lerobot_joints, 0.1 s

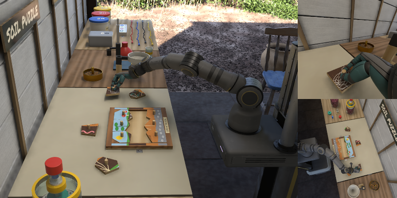R joints 17 65 -45 64 106 45 -31, 629 -338 901, 53 42 -73, 62 -78 0, 2, tips 12 28 105, 13 48 106, 6 37 56. Torso joints 522. Base. Camera 556 1181 1630, -6 -88 -46, -100 5 3
{"j1.pos": 16.7, "j2.pos": 65.5, "j3.pos": -45.2, "j4.pos": 63.8, "j5.pos": 106.3, "j6.pos": 45.4, "j7.pos": -31.3, "grip.pos": 2, "thumb_x.pos": 12.4, "thumb_y.pos": 28.0, "thumb_z.pos": 104.5, "index_x.pos": 13.3, "index_y.pos": 48.1, "index_z.pos": 105.5, "middle_x.pos": 5.6, "middle_y.pos": 36.7, "middle_z.pos": 55.5, "t1.pos": 521.5, "forward.pos": 0.0, "left.pos": 0.0, "turn_left.pos": 0.0}

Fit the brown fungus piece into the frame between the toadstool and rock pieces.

{"j1.pos": 3.5, "j2.pos": 53.2, "j3.pos": -48.0, "j4.pos": 83.6, "j5.pos": 108.5, "j6.pos": 33.4, "j7.pos": -30.2, "grip.pos": 0, "thumb_x.pos": 13.0, "thumb_y.pos": 37.3, "thumb_z.pos": 101.5, "index_x.pos": 14.8, "index_y.pos": 38.9, "index_z.pos": 102.5, "middle_x.pos": 5.6, "middle_y.pos": 36.7, "middle_z.pos": 54.4, "t1.pos": 521.5, "forward.pos": 0.1, "left.pos": -0.1, "turn_left.pos": 0.0}
